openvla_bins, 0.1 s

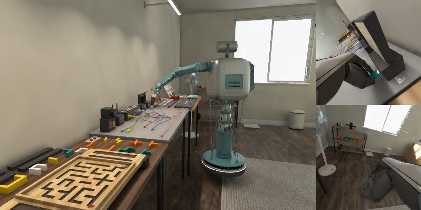R 917 -237 2719, -29 84 46, 71 -13 69, 9, tips 18 30 106, 18 64 108, 6 43 74. L -57 -11 2273, -14 97 21, 28 -16 94, 10, tips 13 -33 125, 22 -61 126, 4 -55 126. Base. Camera 436, 0 -98 -18

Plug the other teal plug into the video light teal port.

128 128 128 128 128 128 24 128 128 128 128 128 128 128 128 128 128 128 128 128 126 128 0 128 128 128 128 128 128 128 128 128 128 128 128
